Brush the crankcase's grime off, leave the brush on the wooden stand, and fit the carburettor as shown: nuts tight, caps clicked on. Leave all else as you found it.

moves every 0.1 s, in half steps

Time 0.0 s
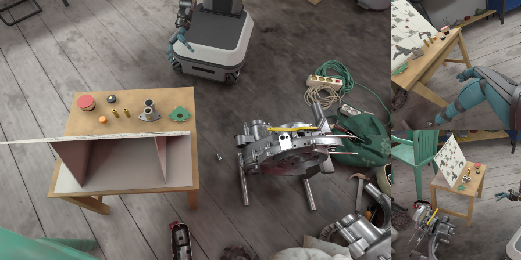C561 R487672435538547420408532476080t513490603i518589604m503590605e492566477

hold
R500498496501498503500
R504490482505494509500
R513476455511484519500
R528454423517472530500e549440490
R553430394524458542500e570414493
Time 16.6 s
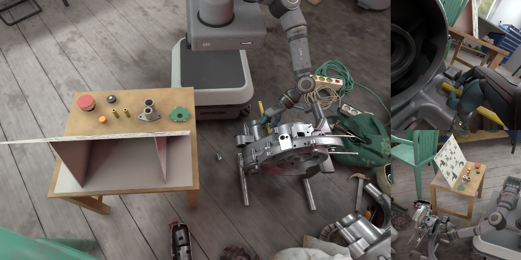C561 R574703362488588455403480487001t516529590i516547592m506538552e583626452

R497504512
R495504557
R496504549
R497504505
R497504459
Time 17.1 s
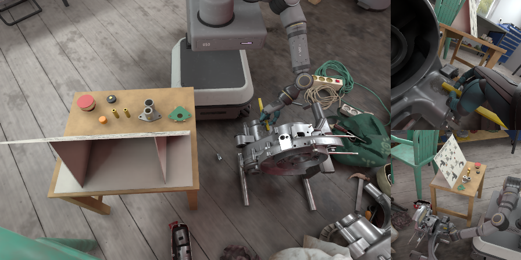C561 R574703366489588454403481487001t516529590i516547592m506538552e584625456

R499504446
R498504495t501523484i505478481
R496504549
R496504545
R496504505
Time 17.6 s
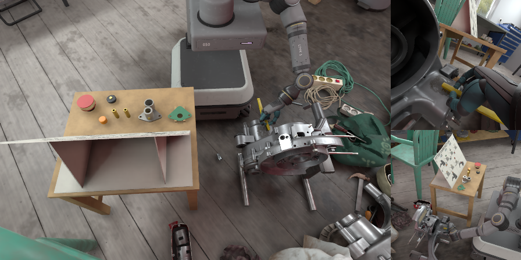C561 R574703366489588454403481487001t516529590i516547592m506538552e584625456

R497504459
R497504445
R499504493e502492487
R497504547
R497504543
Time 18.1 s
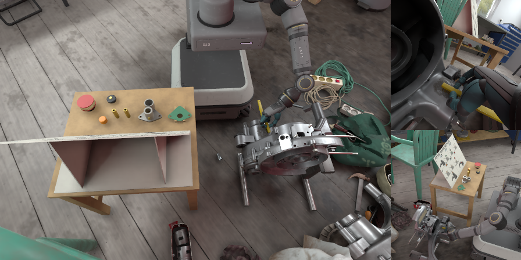C561 R574703365489588454403481487001t516529590i516547592m506538552e584624453

R498504504
R499504460
R499504446
R498504495
R496504549
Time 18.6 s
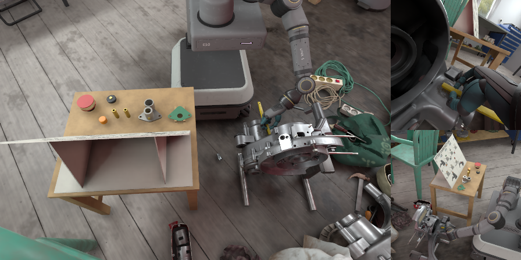C561 R574703362489588454403481487001t516529590i516547592m506538552e584624450

R496504545
R496504505
R497504459
R499504446
R498504495
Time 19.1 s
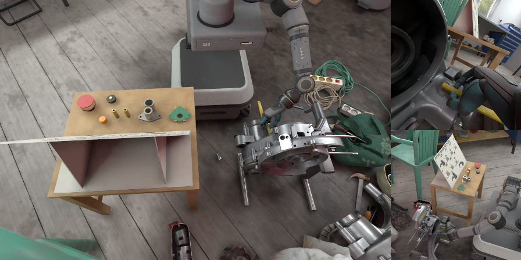C561 R574703361489588455403481487001t515529590i516547592m506538552e584624451

R496504549
R496504545
R497504505
R497504459
R499504446
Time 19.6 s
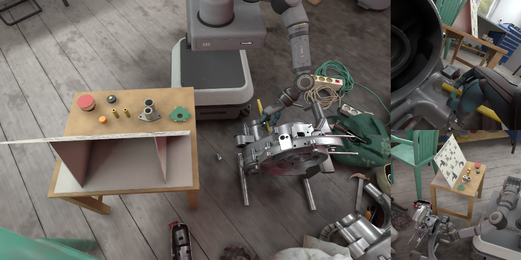C561 R574703363489588454403481487001t515529590i516547592m506538552e585623453

R496504494e496510498
R496504547
R497504543
R498504504
R499504460
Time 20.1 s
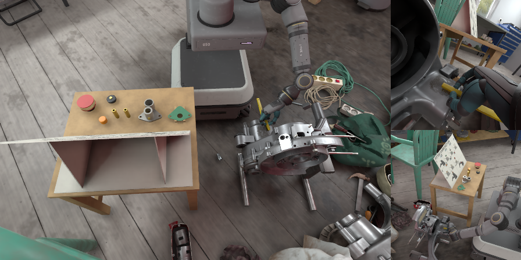C561 R574703365489588454403481487001t515529590i516547592m506538552e585623455

R499504446
R498504495
R496504549
R496504545
R496504505
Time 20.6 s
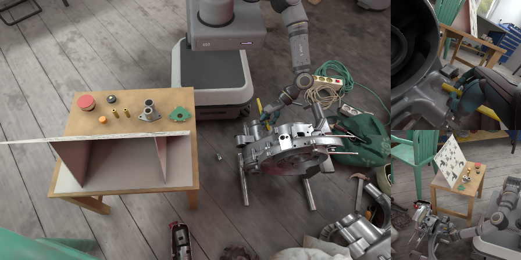C561 R574703366489588454403481487001t515529590i516547592m506538552e585623455

R497504459
R499504446
R498504495
R497504547
R496504545
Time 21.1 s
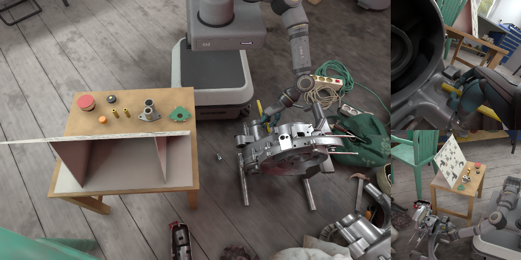C561 R574703365489588454403481487001t515529590i516547592m506538552e584623452

R498504504
R497504459
R499504446
R496504494e496508498
R496504549e504498548
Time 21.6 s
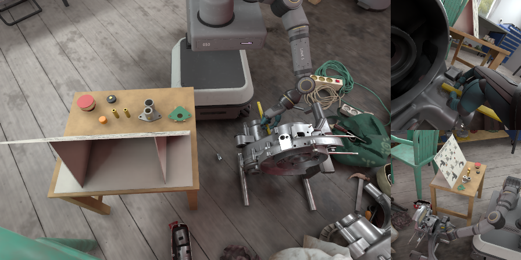C561 R574703362489588454403481487001t515529590i516547592m506538552e584624450

R496504545e504498544
R497504505e499504506
R497504459
R499504446
R498504495
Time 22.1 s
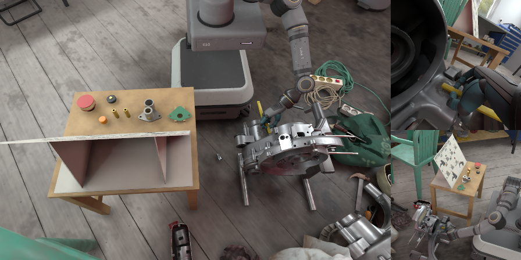C561 R574703361489588455403481487001t515529590i516547592m506538552e584624451

R497504547
R497504543
R496504503
R497504459
R499504446
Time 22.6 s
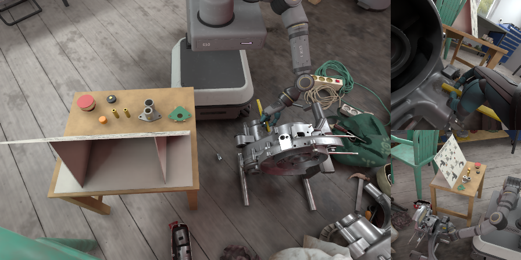C561 R574703363489588454403481487001t515529590i516547592m506538552e584624453

R498504495
R496504549
R496504545
R497504505
R497504459
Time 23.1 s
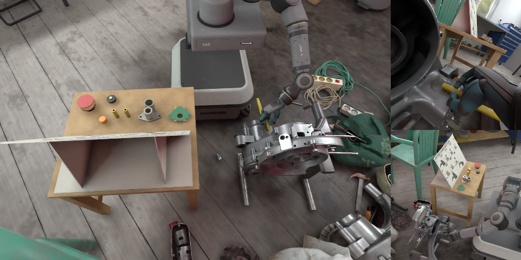C561 R574703365489588454403481487001t515529590i516547592m506538552e585623455

R499504446
R496504494
R497504547e503496550
R496504545
R498504504
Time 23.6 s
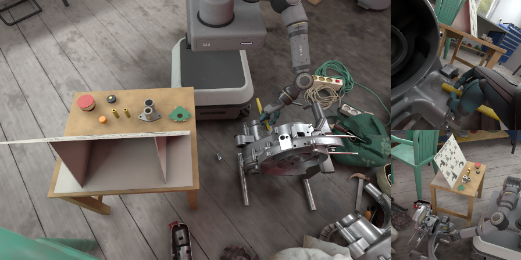C561 R574703366489588454403481487001t515529590i516547592m506538552e585623455

R501504452501500503500
R503504433500500504500
R501504483
R498504541
R498504541
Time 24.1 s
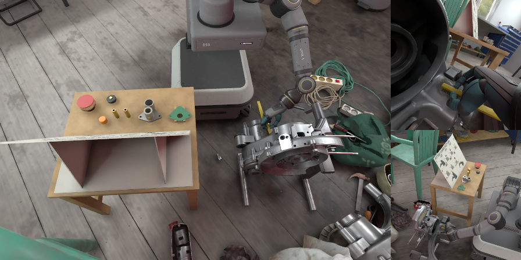C561 R575703363487588454403479487001t515529590i516547592m506538552e584625451

R499504506
R497504483
R498502481
hold
hold
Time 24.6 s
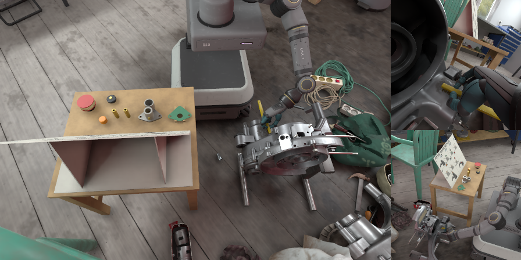C561 R575703362487588454403479487001t515529590i516547592m506538552e584625451

hold
hold
R498504468
R499504451
R498504490
R496504545
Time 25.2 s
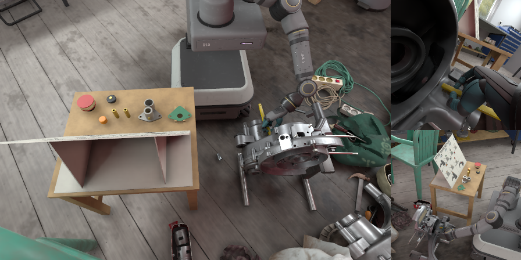C561 R575703358487588454403479487001t515529590i516547592m506538552e583626447

R495502542
R496502503
R497502459
R497502445
R497504496e496510498
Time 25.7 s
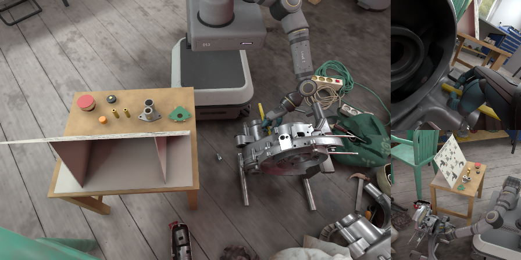C561 R575703358487588454403479487001t515529590i516547592m506538552e583625447

R495504548e505500549
R496504545
R496502505
R497502459
R497502445
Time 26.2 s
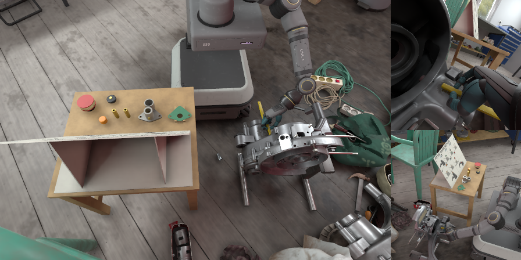C561 R575703360487588454403479487001t515529590i516547592m506538552e583626450

R498504495
R496504549
R496504545
R496502505
R497502459
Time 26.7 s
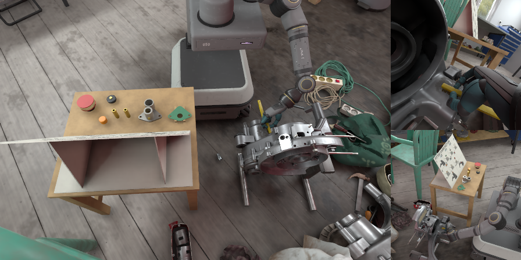C561 R575703363488588454403479487001t515529590i516547592m506538552e584625451

R497502445
R498504495
R495502548
R496502545
R496502505
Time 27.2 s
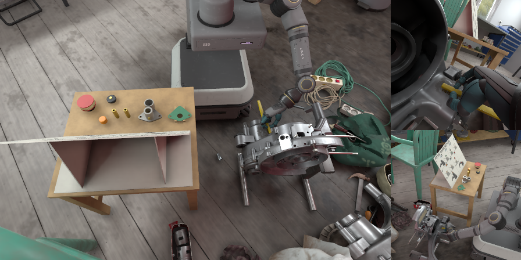C561 R575703363488588454403479486001t515529590i516547592m506538552e584625451

R497504459
R497502445
R498504495e496510498
R495504548
R496504545
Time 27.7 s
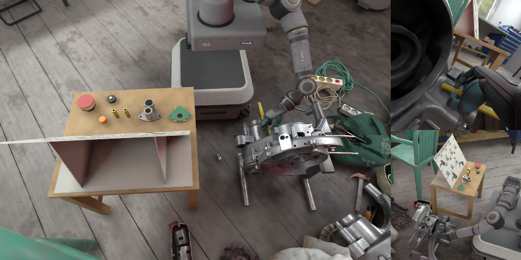C561 R575703362487588454403479487001t515529590i516547592m506538552e583626449

R496502505
R497502459
R497502445
R498504495
R496504549
